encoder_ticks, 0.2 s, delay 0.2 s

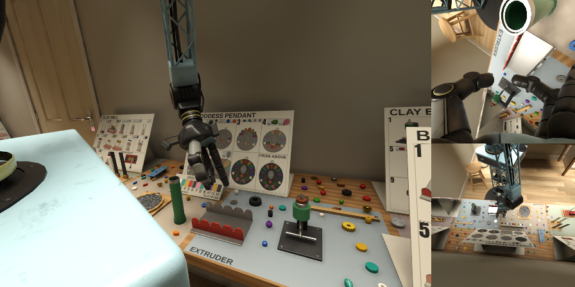R joints -33 42 12 118 -28 57 22, 421 235 906, -19 -55 -81, 65 55 -52, 30, tips 0 -28 157, 30 124 158, 0 25 160, -30 116 165. Torso joints 563. Camera 153 -163 1141, 59 77 -26, 78 -62 -8
1670,2530,2184,3388,1730,2700,2297,30,0,-28,157,30,124,158,0,25,160,-30,116,165,563

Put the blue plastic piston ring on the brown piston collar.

1762,2510,2179,3358,1857,2635,2342,30,0,-28,157,30,124,157,0,25,160,-30,122,159,563
